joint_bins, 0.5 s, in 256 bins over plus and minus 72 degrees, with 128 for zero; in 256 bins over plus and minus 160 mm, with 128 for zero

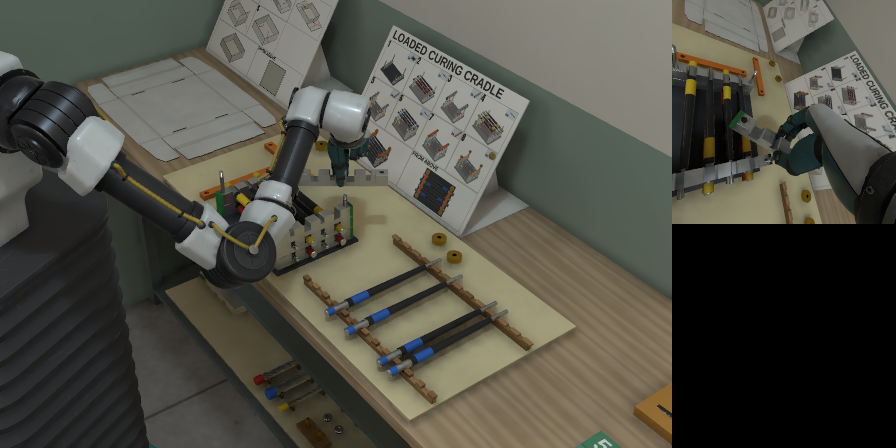R joints 20 43 103 58 -81 -17, 507 -377 155, 2 0 -100, 88 48 2, 15, tips 15 31 124, 24 61 125, 6 61 125, -10 43 56, -22 42 51. Torso joints 348. Base. Camera -793 -1117 1138, 70 40 -59, 50 -87 0

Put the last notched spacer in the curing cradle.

138 101 131 124 104 104 0 128 128 128 128 128 128 128 128 128 128 128 128 128 128 128 128 128 128 128
